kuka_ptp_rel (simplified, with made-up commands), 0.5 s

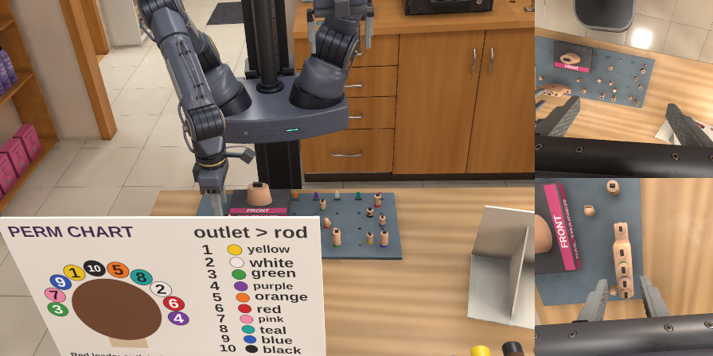R joints -14 50 -5 80 -19 55 118, 552 -123 937, 0 0 -100, 99 -10 0, 40. L joints -23 10 -1 80 -19 98 21, 407 182 1250, 0 0 -100, 0 100 0, 110. Torso joints 561. Camera 1580 64 1737, -81 -5 -58, 0 100 -9

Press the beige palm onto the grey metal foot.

R: PTP_REL {A1 0.97, A2 2.26, A3 0.31, A4 0.14, A5 -0.82, A6 -2.42, A7 0.57}
